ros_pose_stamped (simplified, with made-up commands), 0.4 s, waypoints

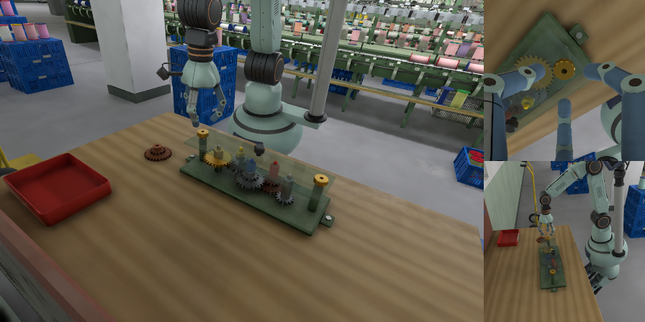R 354 27 156, 0 -1 -100, -95 -30 1, 50, tips 0 -33 147, 29 17 147, -29 17 147. Base. Camera 841 449 446, -72 -42 -55, -54 84 8
pose: {position: {x: 0.3543, y: 0.0274, z: 0.1560}, orientation: {x: 0.807, y: -0.590, z: 0.001, w: 0.004}}
gripper: {position: 0.0503}
thumb: {thumb_x: 0.0000, thumb_y: -0.0333, thumb_z: 0.1465}
index: {index_x: 0.0286, index_y: 0.0165, index_z: 0.1467}
middle: {middle_x: -0.0286, middle_y: 0.0167, middle_z: 0.1467}
base: {forward: 0.0000, left: 0.0000, turn_left: 0.000}

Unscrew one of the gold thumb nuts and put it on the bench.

pose: {position: {x: 0.3539, y: 0.0288, z: 0.1473}, orientation: {x: 0.807, y: -0.591, z: 0.000, w: 0.004}}
gripper: {position: 0.0445}
thumb: {thumb_x: 0.0000, thumb_y: -0.0283, thumb_z: 0.1465}
index: {index_x: 0.0236, index_y: 0.0135, index_z: 0.1467}
middle: {middle_x: -0.0246, middle_y: 0.0137, middle_z: 0.1467}
base: {forward: -0.0001, left: 0.0000, turn_left: 0.000}
